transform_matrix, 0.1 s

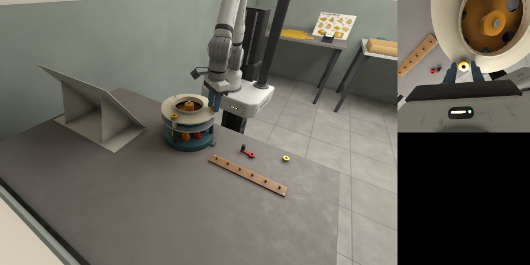R 405 122 169, 1 0 -100, -47 -89 0, 34. Base. Camera 993 458 578, -64 -44 -63, -59 80 5
matrix: 0.885 -0.465 0.006 0.405 -0.465 -0.885 -0.002 0.122 0.007 -0.001 -1.000 0.169; gripper: 0.034
base: 0.000 0.000 0.000

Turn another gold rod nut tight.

matrix: 1.000 0.018 0.005 0.405 0.018 -1.000 -0.003 0.122 0.005 0.003 -1.000 0.169
